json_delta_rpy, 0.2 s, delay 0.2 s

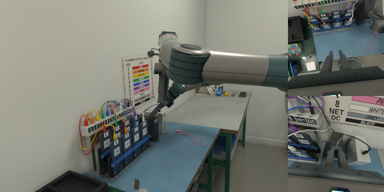R 819 -45 170, 71 0 -71, -1 -100 0, 14. L 621 225 347, 14 0 -99, -1 -100 0, 25. Base. Camera 223 1080 566, 49 -85 -21, -87 -49 -5

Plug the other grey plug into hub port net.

{"right": {"position": {"x": 0.0, "y": -0.1, "z": -0.3}, "grip": 0.23}, "left": {"position": {"x": -2.5, "y": 20.4, "z": -26.0}, "rotation": {"roll": -0.2, "pitch": -6.6, "yaw": -1.3}, "grip": 0.40}}
